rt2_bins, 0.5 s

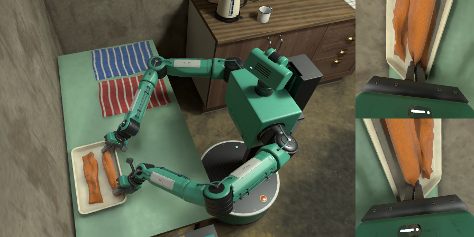R 814 -109 826, 73 2 -68, 68 0 73, 3. L 800 128 824, 72 -5 -69, -69 -1 -72, 4. Base. Camera 721 729 2139, -20 -56 -80, -95 31 2

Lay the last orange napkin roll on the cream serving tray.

0 126 128 130 129 129 128 208 127 128 131 128 129 128 209 128 128 128
